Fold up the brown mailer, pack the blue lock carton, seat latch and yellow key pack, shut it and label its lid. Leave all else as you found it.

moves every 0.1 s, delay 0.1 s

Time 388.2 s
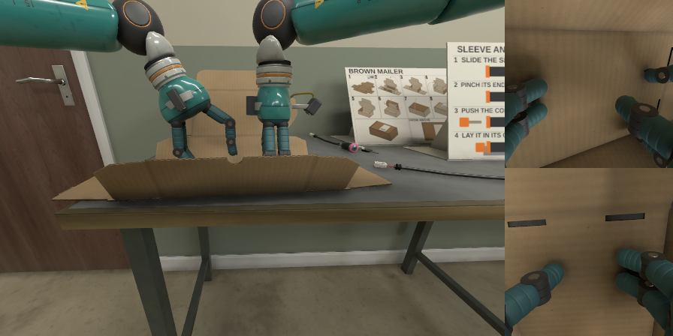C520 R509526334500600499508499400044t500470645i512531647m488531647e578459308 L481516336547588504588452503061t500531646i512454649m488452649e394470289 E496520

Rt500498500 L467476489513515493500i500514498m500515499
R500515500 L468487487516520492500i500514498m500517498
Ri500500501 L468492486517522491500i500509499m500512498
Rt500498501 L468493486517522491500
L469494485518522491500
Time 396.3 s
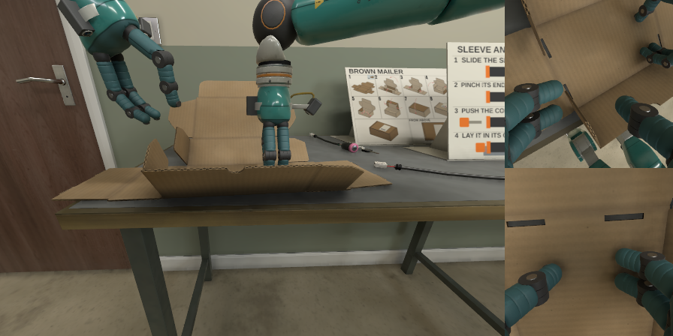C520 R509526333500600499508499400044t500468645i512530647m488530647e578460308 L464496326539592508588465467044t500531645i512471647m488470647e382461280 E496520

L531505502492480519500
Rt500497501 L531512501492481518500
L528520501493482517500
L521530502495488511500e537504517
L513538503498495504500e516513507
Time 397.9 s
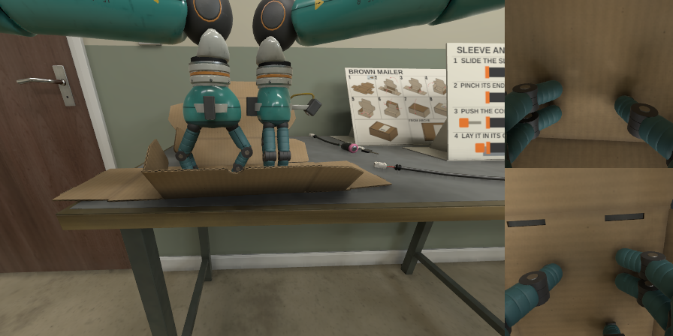C520 R509526334500600500508500400044t500469645i512530646m488530646e578460309 L484526326500600500600500509044t500530645i512470646m488469646e414467300 E496520

L499512501t500501501
L499514501
hold
Rt500498501m500504502 L499515501t500502501i500500501m500502501
Ri500501502
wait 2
R501500501
R502484502m500505502 L499516501m500503502
R510466506501500503500t500501500m500503501 Lt500503502i500500502
R520457510500501508500i500499499m500498499 L498515501
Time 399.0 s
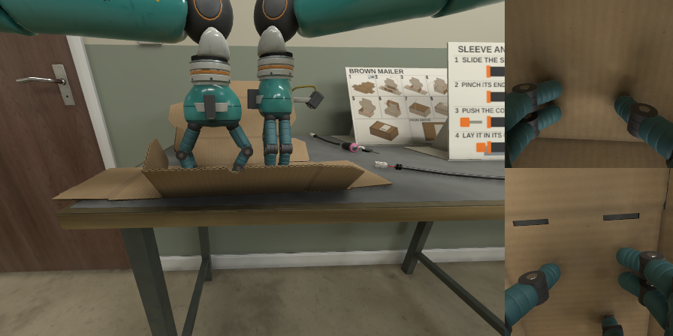C520 R511518334499600500509500400048t500467646i512531648m488534648e581456308 L485526326500600500600500509044t500531645i512470646m488470646e415467300 E496520

R531467515498503517500t500502499m500497498 L499514501
R538480518497504525500m500497498
R543488519498504529500
R543490519498504530500 Li500498501
R542494522497504529500 Lt500503500
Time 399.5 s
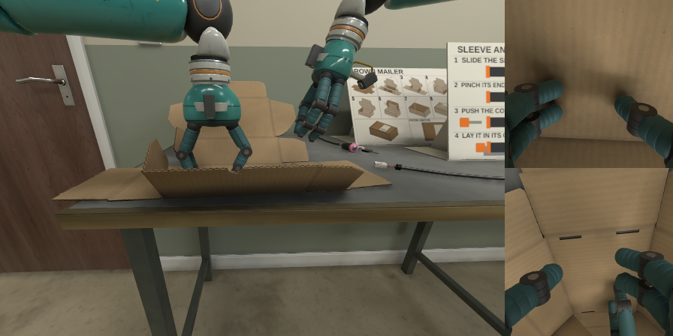C520 R528506341461592499503500400044t500469645i512530647m488530646e604457296 L484525326500600500600500509043t500530646i512471647m488470647e414467300 E496520

R540500527496505527500 L499515501i500498500
R531515535495505520500 Lm500503500
R521529540494504512500
R511538541492503506500 Lt500503501
R505539538492503502500
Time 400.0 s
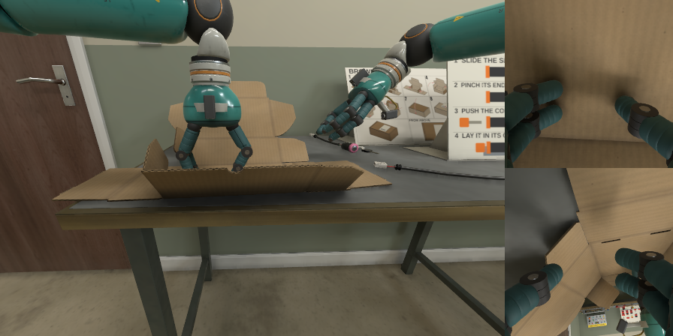C520 R544512358429571496496491401044t500469645i512530647m488530646e613468289 L484526326500600500600500509044t500531645i512471646m488470646e414467300 E496520

R490531521495502500500
R476521504498501499500
R471510490499501499500e502500499
R473500481 Lt500504501i500497501
R482490475
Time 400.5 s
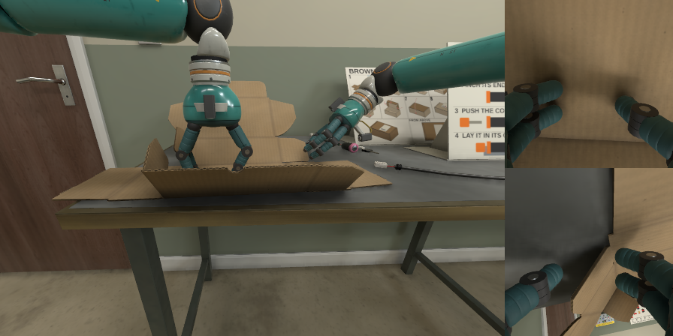C520 R535523362428569493493484402044t500469645i512530647m488530646e602475297 L484525326500600500600500509044t500531645i512471646m488470646e414467300 E496520

R489484472501499500500
R489481473504495501500 Lm500503501
R485482474508492501500
R476487481511491501500 Lt500504502
R468494490512492501500
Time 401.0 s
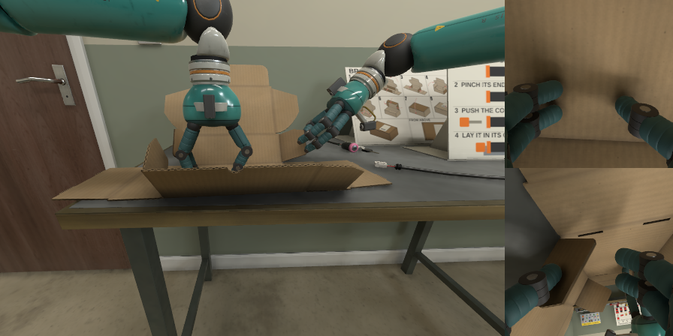C520 R527514347429570495501493400045t500468645i512530647m488530646e611470290 L484525326500600500600500509044t500531645i512471646m488470646e414467300 E496520

R463502499509496501500
R463509505506502501500 Li500497501
R467516510504505500500
R473521513501506498500
R483516510500505499500
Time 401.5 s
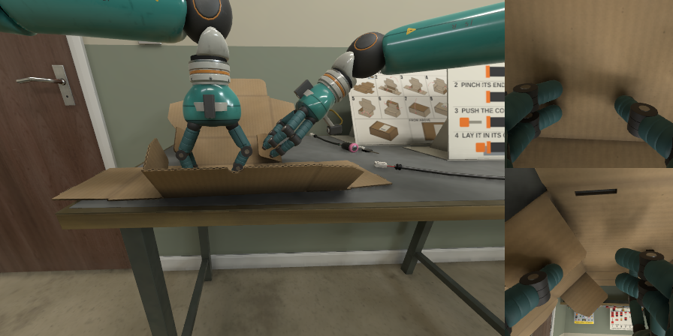C520 R509517348429570504501506400044t500469645i512530647m488530646e606472295 L484525326500600500600500509043t500531646i512470647m488469647e414467300 E496520

R496505505500502500500 Lt500505501
R515491496500498501500
R530480489500494501500 Li500496501
R543482491497493501500t500499501
R550491498494494501500 Lm500504501
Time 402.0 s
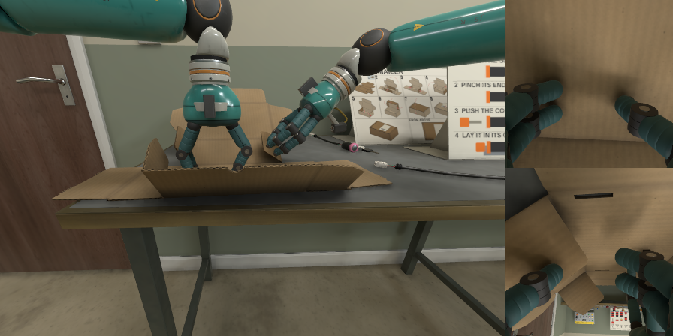C520 R514514346428570502504506400044t500469645i512530647m488530646e607471294 L484525326500600500600500509044t500531646i512470646m488470647e414467300 E496520

R554498498496495502500
R554502492500494503500t500500499 Lt500505501
R552503481506492504500
R546503471510490506500e533489459
R532503459513489506500
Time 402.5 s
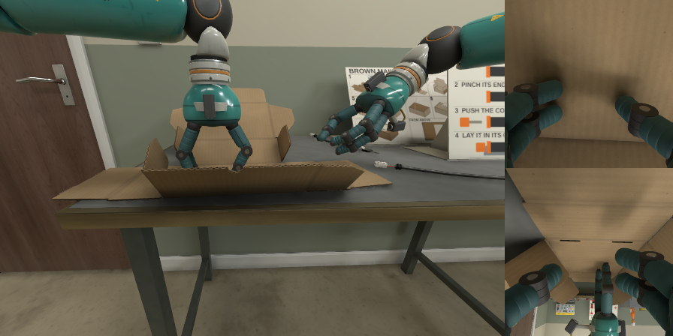C520 R543513339425566494515509402044t500469645i512530647m488530646e621469280 L484525326500600500600500509044t500531645i512471646m488470647e414467300 E496520

R517503450515487505500 Li500495501
R508504447515486504500
R503505450514487504500
R487507468509491504500
R472508490
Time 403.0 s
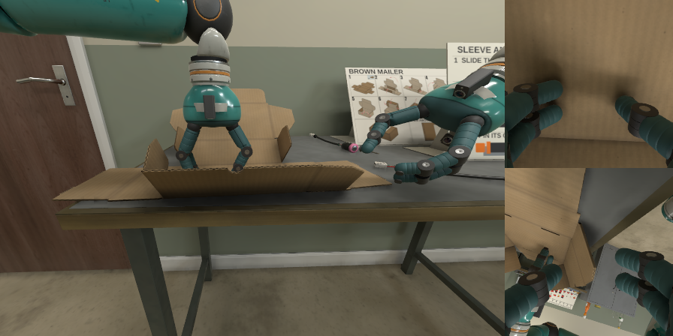C520 R549514312421561494535536413044t500469645i512530647m488530646e634458258 L484526326500600500600500509044t500531645i512470646m488470647e414467300 E496520

R467506510
R471501521497501500500
R479496530492505499500
R487493534489508499500
R483492533492507499500
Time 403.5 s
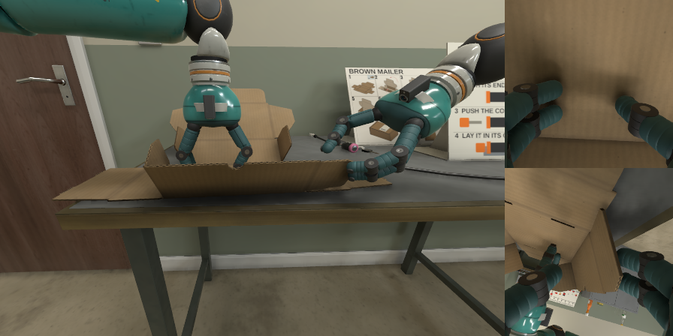C520 R535515320420560492532531410045t500469645i512530647m488531646e630467267 L484526326500600500600500509044t500531645i512470646m488470647e414467300 E496520

R475492527496503499500
R468494517497496499500m500498500e476508531
R463497507497489500500i500499499e470510534 Li500495502
R462503498497482500500
R460508490497479500500m500491500 Lt500506502
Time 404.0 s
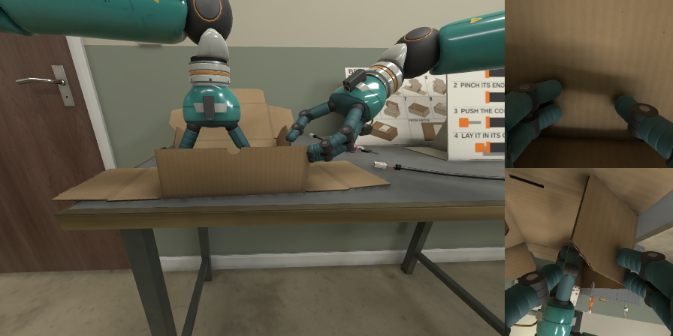C520 R521512328423561481540522411049t500469645i512531647m488537646e618473283 L484526326499600500600501509045t500530645i512468647m488468647e414467300 E496520

R459515482498479500500m500488501
R463521479500481500500m500485502 Lt500500501i500506499m500506499
R473519486501489501500i500498500m500478501 Lt500494499i500515498m500509498
R486510497i500498500m500467499 Lt500487496i500521496m500514497
R503498511502510502500m500458497 Lt500486495i500521496m500516496
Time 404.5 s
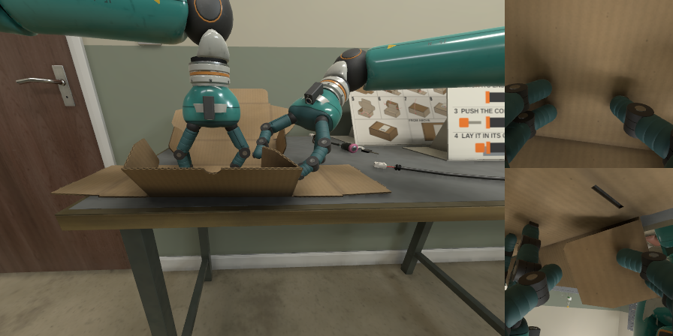C520 R509516320435560453568518429057t500469645i512530646m488556647e601480296 L484526327499600501600501509044t500525644i512463647m488466647e414467300 E496520

R518487523502520501500m500454495 Lt500492498i500516498m500512498
R530485525503525502500m500454493 Lt500502501i500510500m500508500
R539486521504527503500m500459490 L503513499t500516504i500497503m500496503
R541490514501525504500i500501501m500469490 Lt500519505m500492504
R537492506496521505500m500505501 L501514497t500521505i500493504m500490504
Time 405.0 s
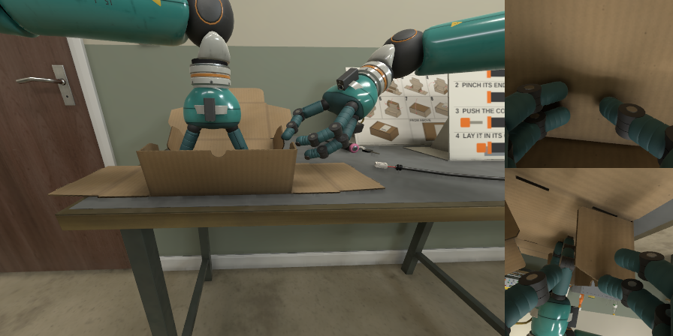C520 R523510330422560481539523411034t500469645i512529646m488510642e615474286 L484526327499600501600501509027t500520642i512474644m488476644e415467299 E496520

R524487510488517508500m500520506 L500515497t500519504m500490504
R508480517481514510500m500523506 Lt500518503i500493503m500489503
R499477522478512512500 Lt500517503m500489503
R498477521479511512500 Li500493503m500488503
R499485514486507508500 Lt500514502m500487503
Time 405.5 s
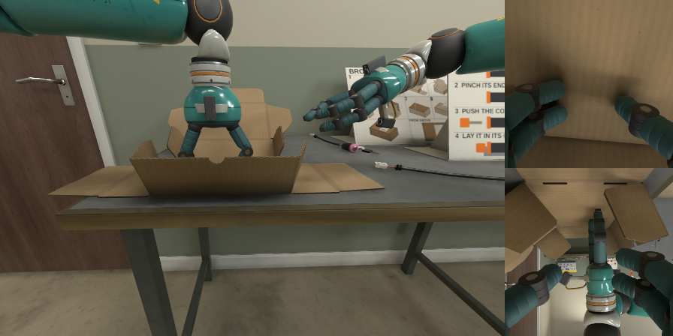C520 R530500337410542491509498400043t500469645i512530647m488528646e622472279 L485526327500600501600500508041t500531645i512472646m488474646e414467299 E496520

Lt500513502i500492503m500487503
R500500502499501500500m500501500 L498516497m500486503
L498516497t500508501
Li500492502m500485502
Lt500506501
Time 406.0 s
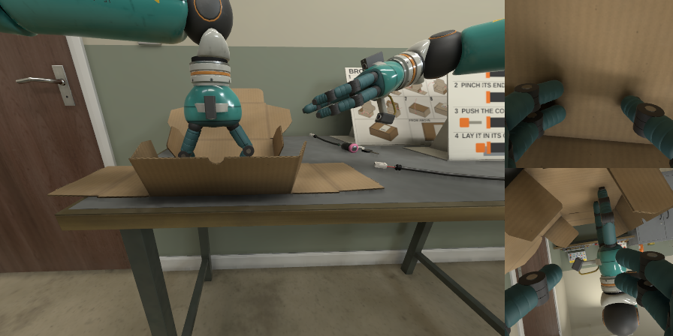C520 R530497339408538492505490401044t500469645i512530647m488530646e621473280 L485526327500600501600500508048t500537646i512471647m488473646e414467299 E496520

Lt500504501m500485502
R499502502 Lt500503501m500485502
Lt500502501i500492502
Lt500501501
Lt500501501
Lt500500501
hold
R499500501503498496500 Lt500499500
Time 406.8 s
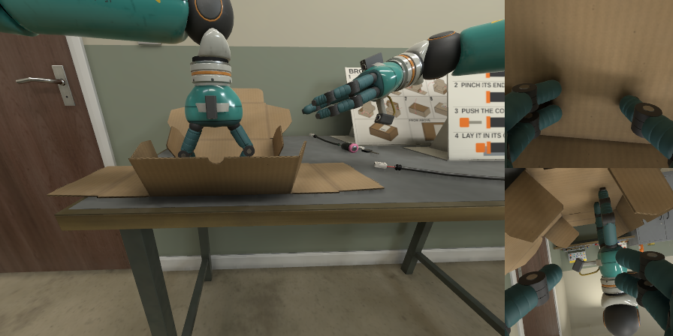C520 R530497339408538492505491401044t500469645i512530647m488530646e620473280 L485526327501600501600499508048t500535646i512469647m488469646e415467299 E496520

R500498501509496486500 Lt500499500i500494501
R501497501514495479500 Lt500498500
R501497500516494476500
R504503492514494481500 Lt500497499i500495501m500489502
R512513477510496492500e516485480
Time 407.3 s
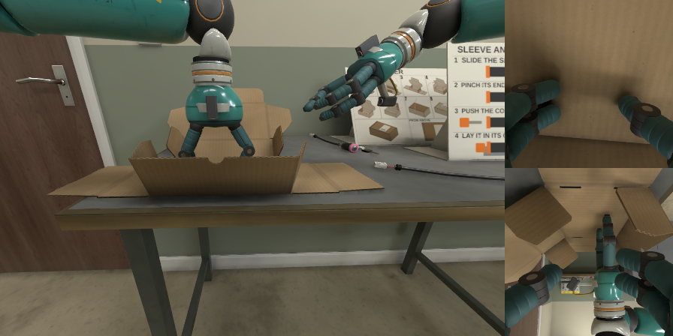C520 R531497339422562494512506401044t500469645i512530647m488530646e619464282 L485526327501600501600499508048t500534646i512468647m488468646e415467300 E496520

R519523463506497500500 Lt500496500i500496502
R522526457503497505500 Lm500489503
R520527457502497507500 Lt500495500m500490503
R516528458502497506500 Li500497502
R504525468502498505500 Lt500495499
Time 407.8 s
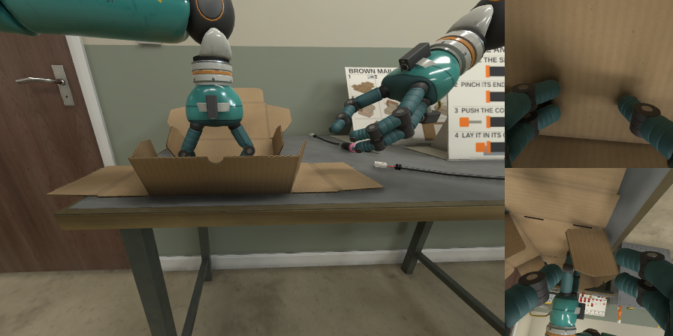C520 R540508320423564497518518403044t500469645i512530647m488530646e630458265 L485525327500600501600500508048t500533646i512468647m488468647e415467300 E496520

R483518487 Lt500495499i500497501m500491502
R470512505499500501500 Lt500495499i500497501
R469506519497501500500 Li500497501
R477502528495503499500 Lt500497500
R485498534493505499500
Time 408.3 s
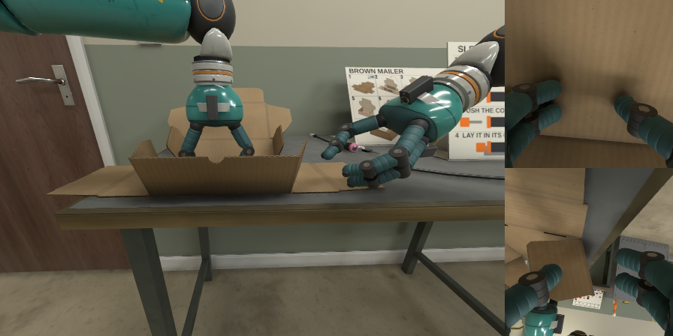C520 R531516317420560497518518403044t500469645i512530647m488530646e628466270 L485526327500600501600500508044t500530645i512469647m488469646e415467300 E496520

R486496534e483508526 Lt500498500
R479494530502499500500
R471493521506492500500 Li500498501m500491503
R465495511506485500500
R463500501504479500500
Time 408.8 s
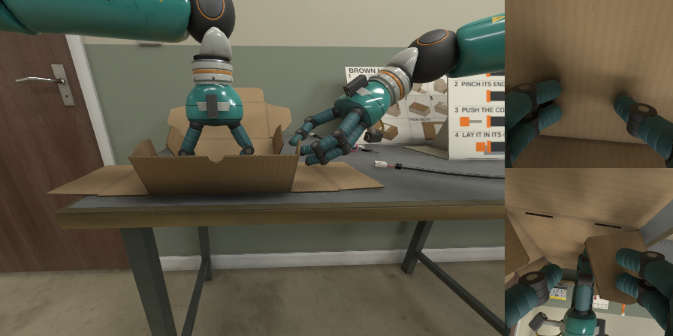C520 R521513331420560495520517403044t500469645i512530647m488530646e620470282 L485525327500600501600500508043t500530645i512469647m488469646e415467300 E496520

R463504492502476500500 Lt500499501
R466507485500477500500 Lm500491503
R470512480500479500500
R478512481500484500500 L496516497499500500500i500498501
R488508486499491500500t500501501 Lt500500499i500498501m500491503
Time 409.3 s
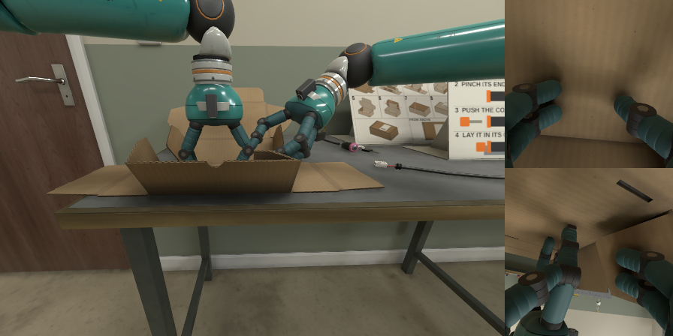C520 R504515326428560466556521420045t500468645i512530647m488530646e601478296 L485525327500600501600500508043t500530646i512470647m488470647e415467300 E496520

R498502495499499500500 Lt500501499
R515494512499509500500t500508500 Lm500491503
R529490521499518500500t500510500 L497515498i500498501
R540490523500523500500t500509499
R544493515500524499500t500502500 Lt500500501
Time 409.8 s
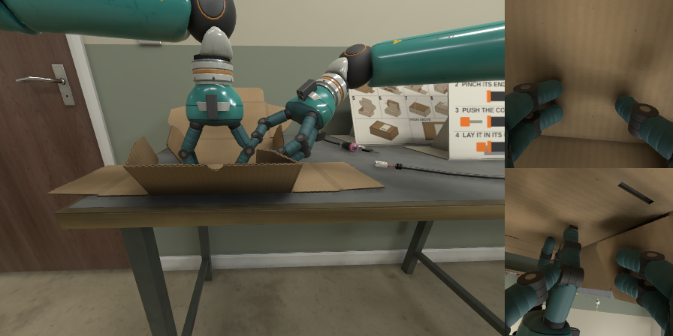C520 R509513329424560474546521414043t500470646i512530647m488530646e609475291 L485525327499600501600501507043t500531645i512470647m488470647e415467300 E496520

R544494505500523499500t500498500
R538487504499518497500
R527473512497511493500e512471488
R515465520495506493500e498474503 Lm500490502
R509468520493505496500
